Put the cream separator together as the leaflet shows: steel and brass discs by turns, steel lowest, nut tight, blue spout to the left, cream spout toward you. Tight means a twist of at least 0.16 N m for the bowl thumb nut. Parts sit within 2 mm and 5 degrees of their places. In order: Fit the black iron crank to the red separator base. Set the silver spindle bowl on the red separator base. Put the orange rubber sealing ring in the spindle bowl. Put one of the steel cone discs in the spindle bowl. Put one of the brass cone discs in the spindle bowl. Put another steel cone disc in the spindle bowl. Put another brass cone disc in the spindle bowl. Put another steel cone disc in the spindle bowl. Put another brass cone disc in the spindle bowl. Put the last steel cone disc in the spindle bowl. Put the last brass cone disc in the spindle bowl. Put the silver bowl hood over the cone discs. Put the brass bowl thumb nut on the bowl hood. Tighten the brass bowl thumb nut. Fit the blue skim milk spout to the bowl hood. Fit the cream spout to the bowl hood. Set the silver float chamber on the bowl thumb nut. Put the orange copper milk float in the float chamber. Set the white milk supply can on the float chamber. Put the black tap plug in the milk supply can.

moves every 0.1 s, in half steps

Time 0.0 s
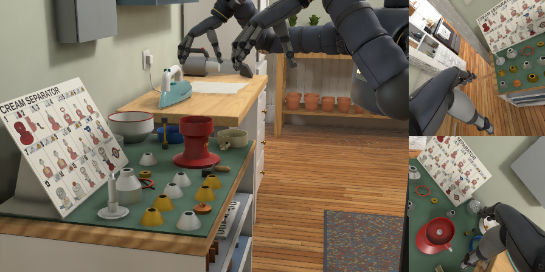C515 R497545642500600500401500487096t515488623i521606624m504606625r487607622l472604602e558535705 L532530514500600500599500513096t515512623i521394624m504394625r487393622l472396602e591539468

R503500499 L505502498
R503494497 L503498497
R503480497e506486507 L503482497e473478515
R503464497e504472506 L503466497e472462517
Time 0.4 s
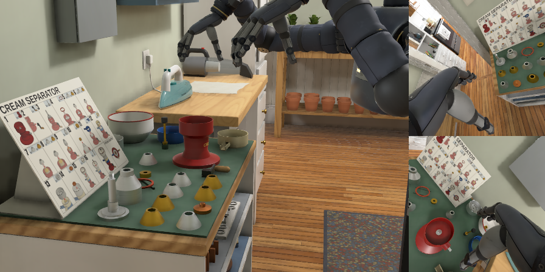C515 R497543642500600500401500487096t515488623i521606624m504606625r487607622l472604602e558533705 L531528515500600499599500513096t515512623i521394624m504394625r487393622l472396602e591538469

R503454497e505464504 L503458497e472454517
R505458498e506462507 L503460497e475454516
R503468497e509466510 L503470497e480460514
Re510482508 L503486497e478478513
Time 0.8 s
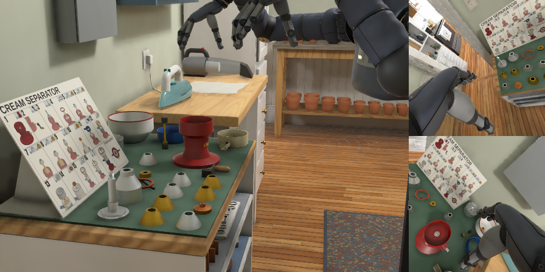C515 R497533642500600500401500487096t515488623i521606624m504606625r487607622l472604602e558524705 L532518515500600499599500513096t515512623i521394624m504394625r487393622l472396602e591529469

Le475490516
R503502497
hold
hold
hold
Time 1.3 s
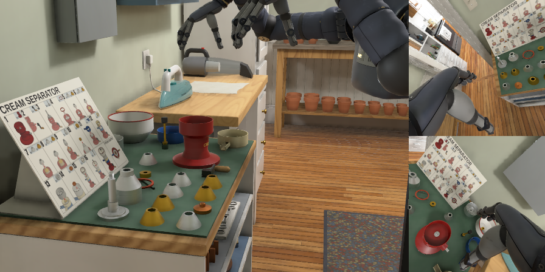C515 R497534642500600500401500487096t515488623i521606624m504606625r487607622l472604602e558524705 L532519515500600499599500513096t515512623i521394624m504394625r487393622l472396602e591528469

B500500507
B501500521
R503500493 L505504493 B502500538
R502500488 L504506489 B502500551
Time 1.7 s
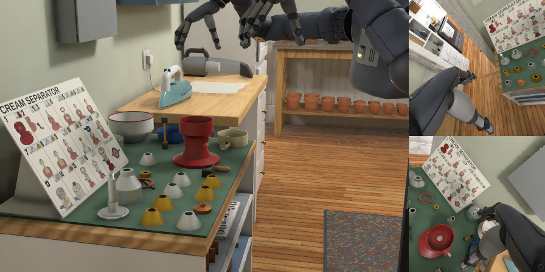C515 R495534635500600499402500482096t515488623i521606624m504606625r487607622l472604602e551524700 L536518509500600499598500518096t515512623i521394624m504394625r487393622l472396602e598528466

R503500486 L505506487 B502500561
B502500568
R506498496 B503500571
B503500570
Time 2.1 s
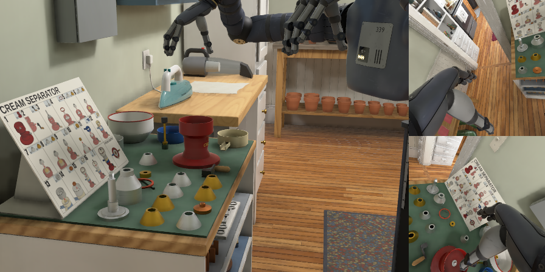C515 R490534607500600500406500465096t515488623i521606624m504606625r487607622l472604602e532524679 L552519491500600499594500535096t515512623i521394624m504394625r487393622l472396602e624528459

B503500564
B502500555
B501500543
R501500509 B500500529
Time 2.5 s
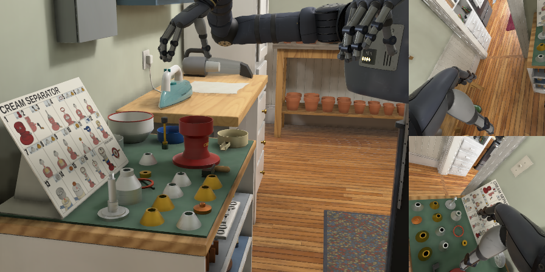C515 R490534575500600501415500448096t515488623i521606624m504606625r487607622l472604602e519524660 L574520473500600500585500553096t515512623i521394624m504394625r487393622l472396602e645528457

R499500519 L498494516 B500500512
R498502523 L497494520 B506500502
B518500500
B532500502
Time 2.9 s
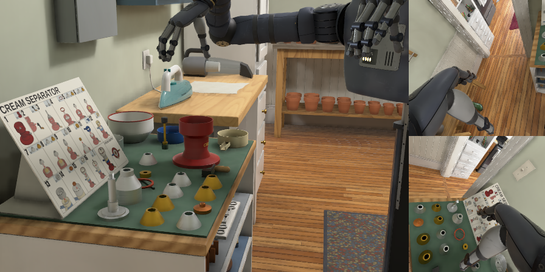C515 R489533574500600500416500446096t515488623i521606624m504606625r487607622l472604602e515524658 L576518474500600499584501554096t515512623i521394624m504394625r487393622l472396602e644527456

B545500504
B554500504
B559500504
B560500505
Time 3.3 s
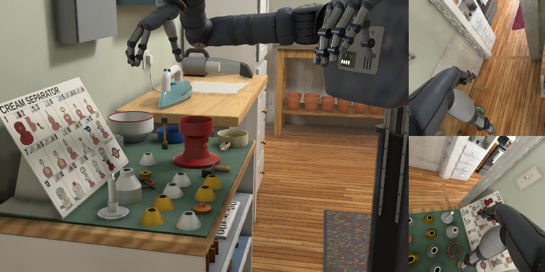C515 R472534559500600500416500445096t515488623i521606624m504606625r487607622l472604602e496524644 L559519460500600500584500555096t515512623i521394624m504394625r487393622l472396602e627527444

B559501506
B554500505
B545500503
B533500502
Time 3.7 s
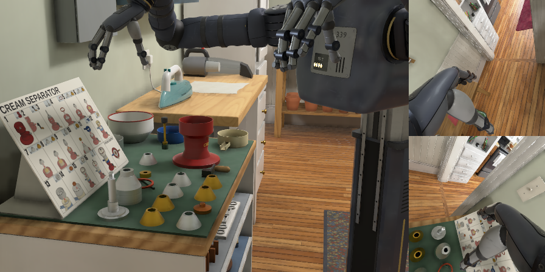C515 R450534543500600500417500444096t515488623i521606624m504606625r487607622l472604602e477524630 L539519444501600500583500556096t515512623i521394624m504394625r487393622l472396602e610527432

B520500502
B507500498
B500500491
B498500480
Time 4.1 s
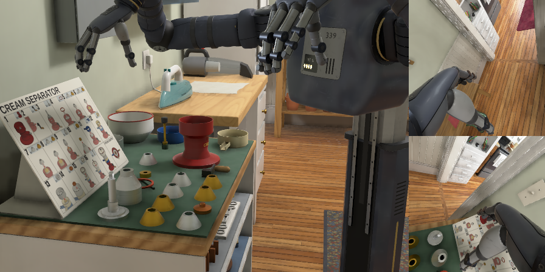C515 R446534541500600500417500444096t515488623i521606624m504606625r487607622l472604602e473524628 L534519442501600500583500556096t515512623i521394624m504394625r487393622l472396602e606527429

R503500503 L501500503 B499500468
L487504499 B499500457
R489508500 B499500447
B499500439
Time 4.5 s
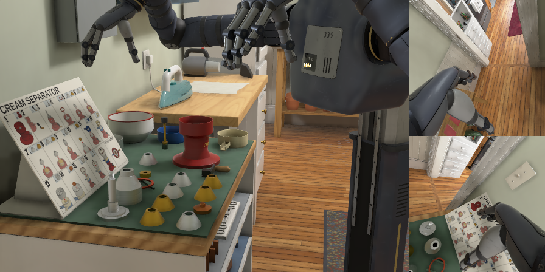C515 R444534560500600500411500455096t515488623i521606624m504606625r487607622l472604602e481524643 L519519451501600500589500546096t515512623i521394624m504394625r487393622l472396602e589527429

B499500433
R512496507 L510496508 B498500427
B498500423
B498500421
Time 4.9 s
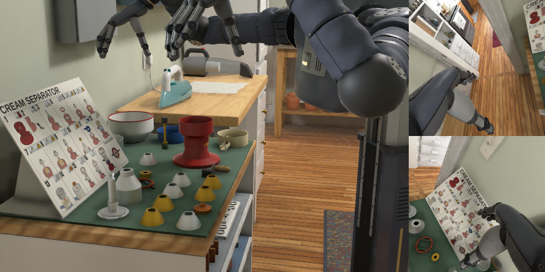C515 R447533589500600500404500472096t515488623i521606624m504606625r487607622l472604602e501524666 L501519468500600499596500528096t515512623i521394624m504394625r487393622l472396602e560527434

B498500421
B498500423
R506500502 B498500426
B498500431
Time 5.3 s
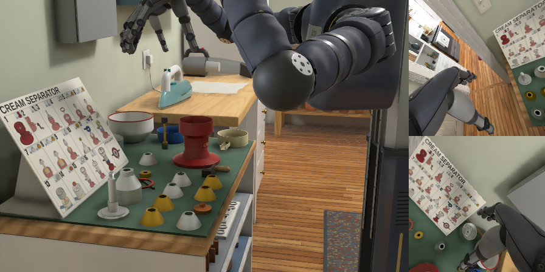C515 R457534623500600500400500495096t515488623i521606624m504606625r487607622l472604602e527524686 L481519493500600499600500505096t515512623i521394624m504394625r487393622l472396602e531527447

R503500499 B498500436
B498500443
B499500455
R501500498 L505502498 B499500467
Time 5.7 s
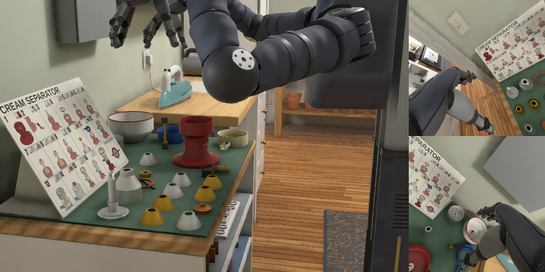C515 R471534650500600500401500514096t515488623i521606624m504606625r487607622l472604602e548524696 L469519518500600499599500486096t515512623i521394624m504394625r487393622l472396602e512527460

B500500478
R504500495 B500500489
R501500496 L502500494
hold
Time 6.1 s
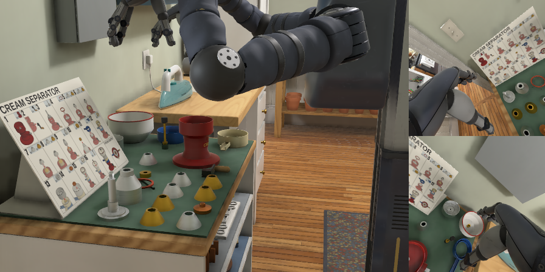C515 R475533655500600500402500518096t515488623i521606624m504606625r487607622l472604602e554524698 L468519523500600499598500482096t515512623i521394624m504394625r487393622l472396602e508527464

hold
hold
hold
hold
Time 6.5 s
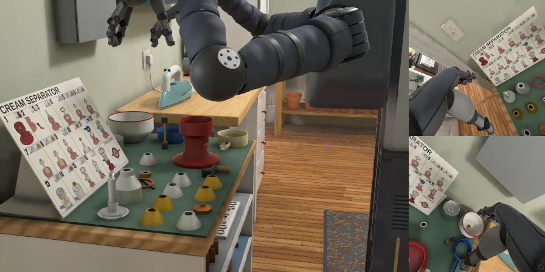C515 R474533655500600500402500518096t515488623i521606624m504606625r487607622l472604602e553524698 L468519522500600500598500482096t515512623i521394624m504394625r487393622l472396602e509527463

R504502500
R504504495496500499500
R505506491492500499500
R508508486487500499500e500502500
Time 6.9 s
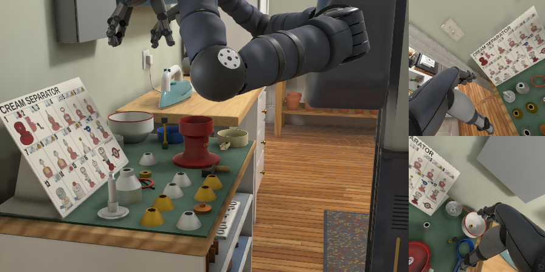C515 R475534653501600496402501518096t515488623i521606624m504606625r487607622l472604602e553524698 L468519522500600500598500482096t515512623i521394624m504394625r487393622l472396602e509527463

R510512478482500497500
R513512473476502495500e500502500
R515514467471502493500e502500501
R519512462465504491500e506504502
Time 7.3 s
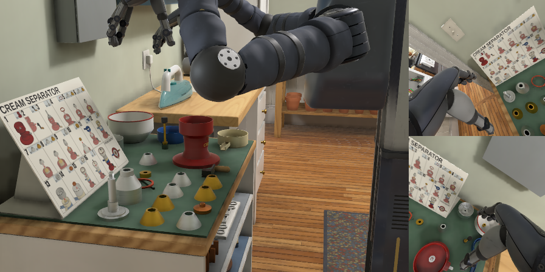C515 R477537646505597477402509519096t515488623i521606624m504606625r487607622l472604602e556524699 L468519522500600499598500482096t515512623i521394624m504394625r487393622l472396602e509527463

R523512457459506489500e507504503
R525510452454508486500e509502504
R528504449449510482500e511504504
R531496448444514478500e513504505
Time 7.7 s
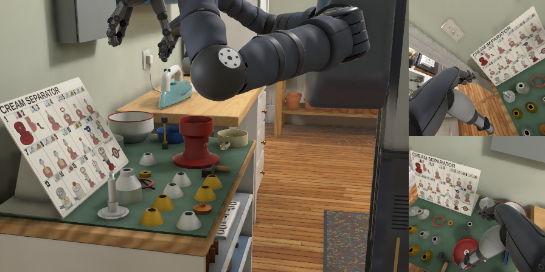C515 R483537634513582445406527519096t515488623i521606624m504606625r487607622l472604602e560524701 L468519522500600499598500482096t515512623i521394624m504394625r487393622l472396602e509527463

R533490448439518474500e517504506
R532480450435520469500e517504506
R530470456431524463500e521500508
R525462463429528457500e524498509
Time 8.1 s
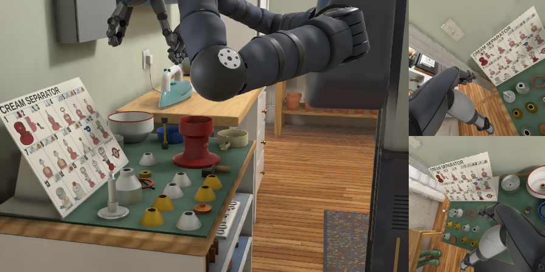C515 R489531622516542411419557513096t515488623i521606624m504606625r487607622l472604602e567524704 L468519522500600500598500482096t515512623i521394624m504394625r487393622l472396602e509527463

R520454471426530452500e521504506
R511448483424534447500e523504507
R501444496422536442500e527498508
R491444513419538437500e526500506
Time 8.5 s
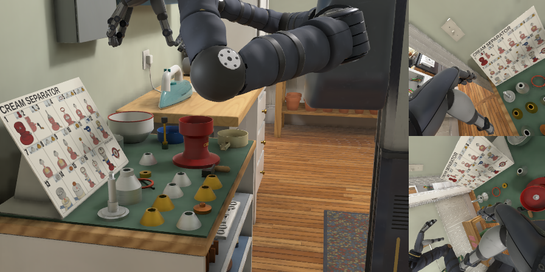C515 R489516619496483402450586488096t515488623i521606624m504606625r487607622l472604602e574523706 L468519522500600500598500482096t515512623i521394624m504394625r487393622l472396602e509527463

R480446529417540432500e526502506
R474458546416540429500e526504504
R466470560415540426500e526498506
R460484575414540422500
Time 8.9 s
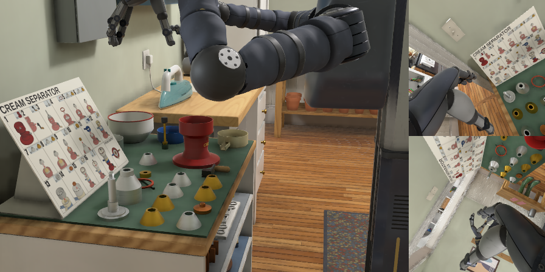C515 R480507631448445435487580442096t515488623i521606624m504606625r487607622l472604602e583522707 L468519522500600499598500482096t515512623i521394624m504394625r487393622l472396602e509527463

R460502587412540421500
R463520597412542421500
R470542600412542421500e527492502
R481558600412542423500
